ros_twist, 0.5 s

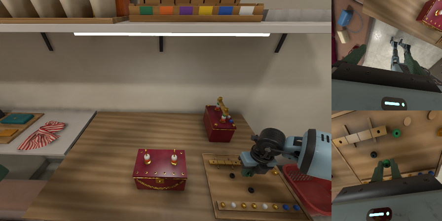R 395 -392 853, 0 0 -100, -15 -99 0, 21. L 289 301 1205, 0 0 -100, 0 -100 0, 110. Base. Head -7 37. Camera 153 -11 1408, 79 -10 -60, -12 -99 0

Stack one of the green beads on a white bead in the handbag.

right_twist: {linear: {x: 0.034, y: 0.191, z: 0.136}, angular: {x: 0.00, y: 0.00, z: 0.00}}
right_gripper: {position: 0.000}
left_twist: {linear: {x: 0.000, y: 0.000, z: 0.000}, angular: {x: 0.00, y: 0.00, z: 0.00}}
left_gripper: {position: 0.110}
cmd_vel: {linear: {x: 0.000, y: 0.000}, angular: {z: 0.000}}
head: {pan: 0.00, tilt: 0.00}
